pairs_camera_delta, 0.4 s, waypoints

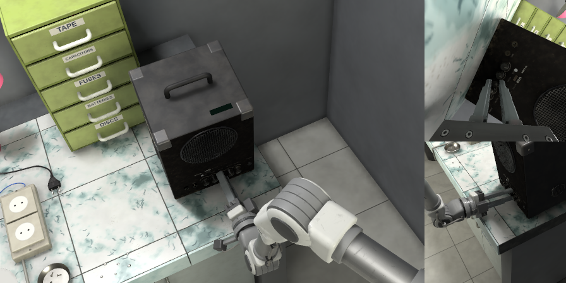R 28 93 1357, -33 -67 66, -49 -48 -73, 17. Camera 1192, -12 -59 -79

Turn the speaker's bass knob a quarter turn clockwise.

position x=+1 y=+1 z=+0 rotation rx=-7.3 ry=-14.2 rz=+14.4 grip=-17
